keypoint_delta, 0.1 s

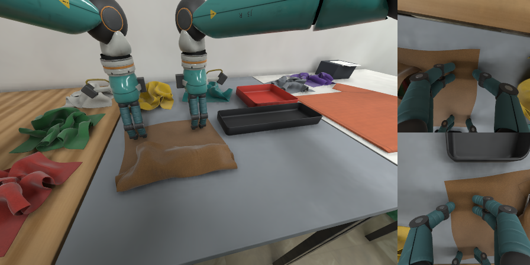R -10 231 359, 0 100 -1, 25 -1 -97, 31, tips 0 -25 145, 12 23 146, -12 24 146. L -164 231 316, 0 100 0, -29 0 96, 32, tips 0 25 145, 12 -24 146, -12 -24 146. Base. Head -12 38. Camera 248, 0 61 79, 100 0 0

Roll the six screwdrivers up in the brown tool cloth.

R500503500499501504502501496t500500500i500500500m500500500 L500503499499500505501500497t500500500i500500500m500500500 B500500500
